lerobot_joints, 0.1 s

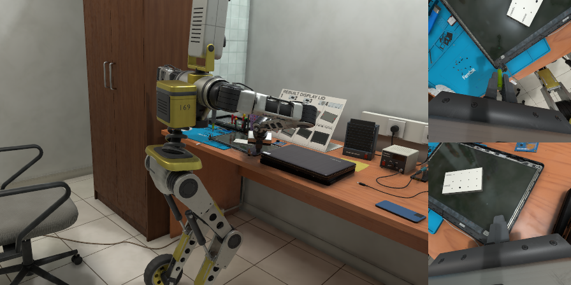R joints 78 25 -110 112 -144 45 59, 407 46 772, 37 51 -78, 79 -61 -2, 0. L joints 91 84 -96 133 -93 88 -167, 301 318 867, -1 3 -100, -60 -80 -2, 10. Torso joints 341. Base. Camera -671 -1324 1320, 49 82 -29, 86 -50 4
{"right_j1.pos": 78.2, "right_j2.pos": 24.9, "right_j3.pos": -109.9, "right_j4.pos": 111.9, "right_j5.pos": -144.1, "right_j6.pos": 44.8, "right_j7.pos": 59.2, "right_grip.pos": 0, "left_j1.pos": 91.5, "left_j2.pos": 84.1, "left_j3.pos": -95.9, "left_j4.pos": 133.1, "left_j5.pos": -93.5, "left_j6.pos": 88.3, "left_j7.pos": -167.5, "left_grip.pos": 9, "t1.pos": 340.9, "forward.pos": 0.0, "left.pos": 0.0, "turn_left.pos": 0.0}

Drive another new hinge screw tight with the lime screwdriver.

{"right_j1.pos": 78.1, "right_j2.pos": 24.7, "right_j3.pos": -110.0, "right_j4.pos": 111.6, "right_j5.pos": -144.0, "right_j6.pos": 44.6, "right_j7.pos": 59.2, "right_grip.pos": 0, "left_j1.pos": 90.8, "left_j2.pos": 84.4, "left_j3.pos": -94.6, "left_j4.pos": 133.1, "left_j5.pos": -92.9, "left_j6.pos": 88.6, "left_j7.pos": -149.4, "left_grip.pos": 0, "t1.pos": 340.7, "forward.pos": -0.1, "left.pos": 0.0, "turn_left.pos": 0.0}
